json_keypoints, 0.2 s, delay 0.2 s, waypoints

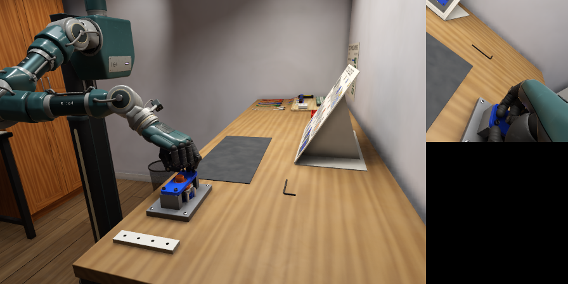R 535 -348 51, 15 -1 -99, 99 -1 15, 6, tips 18 32 107, 18 61 108, 7 44 73, -10 40 65, -21 38 58. Base. Camera 832 -896 318, -35 89 -30, 94 35 -6
{"arm": {"points": [516.8, -346.6, 169.2, 522.4, -348.0, 48.7, 548.1, -348.4, 52.7], "thumb": [17.5, 31.5, 106.7], "index": [17.9, 61.0, 108.2], "middle": [6.6, 44.1, 72.8], "ring": [-9.5, 40.2, 64.8], "little": [-21.1, 38.5, 58.2]}, "base": [0.0, 0.0, 0.000]}

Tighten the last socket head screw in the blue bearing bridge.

{"arm": {"points": [518.9, -355.3, 169.7, 526.0, -353.0, 49.3, 549.4, -344.9, 53.5], "thumb": [17.1, 32.5, 106.6], "index": [17.8, 61.0, 108.3], "middle": [6.5, 44.2, 73.3], "ring": [-9.5, 40.3, 66.5], "little": [-21.1, 38.4, 59.2]}, "base": [0.1, 0.0, 0.001]}
